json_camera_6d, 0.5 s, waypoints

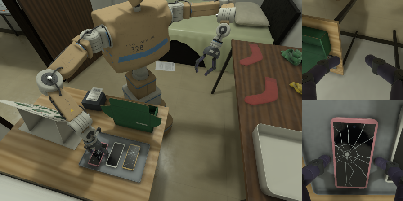R -296 294 880, -1 67 75, 96 20 -17, 74, tips 0 -45 146, 0 45 146. L 298 -169 924, -33 83 45, 94 30 13, 40, tips 0 29 146, 0 -28 147. Base. Camera 895, 0 -61 -79
{"right": {"position": [-0.296, 0.294, 0.880], "rotation": [0.266, -0.718, 0.643, 0.964, 0.202, -0.172], "gripper": 0.074, "thumb": [0.000, -0.045, 0.146], "index": [0.000, 0.045, 0.146]}, "left": {"position": [0.298, -0.169, 0.924], "rotation": [0.028, -0.467, 0.884, 0.944, 0.304, 0.131], "gripper": 0.040, "thumb": [0.000, 0.029, 0.146], "index": [0.000, -0.028, 0.147]}, "base": [0.000, 0.000, 0.000]}

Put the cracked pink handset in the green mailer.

{"right": {"position": [-0.296, 0.294, 0.881], "rotation": [0.264, -0.717, 0.645, 0.964, 0.202, -0.170], "gripper": 0.044, "thumb": [0.000, -0.024, 0.144], "index": [0.000, 0.016, 0.142]}, "left": {"position": [0.298, -0.169, 0.924], "rotation": [0.028, -0.467, 0.884, 0.944, 0.303, 0.131], "gripper": 0.040, "thumb": [0.000, 0.029, 0.146], "index": [0.000, -0.028, 0.147]}, "base": [0.000, 0.000, 0.000]}
